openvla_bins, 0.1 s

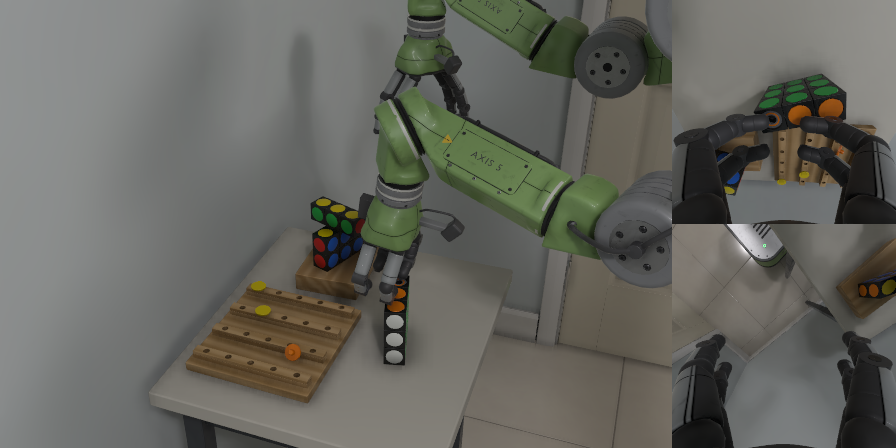R 145 -173 1344, 2 85 52, -87 27 -41, 126, tips 18 -74 147, 18 74 147, -18 74 147, -18 -74 147. L 67 84 1114, -8 80 59, -39 52 -76, 29, tips 18 22 127, 18 -23 130, -18 -23 131, -18 23 131. Base. Camera 1518, -2 -85 -52

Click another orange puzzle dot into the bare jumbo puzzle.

128 128 128 128 128 128 255 128 128 128 128 128 128 128 128 128 128 128 128 128 128 127 128 128 128 60 128 128 128 128 128 128 128 128 128 128 128 128 128 128 128
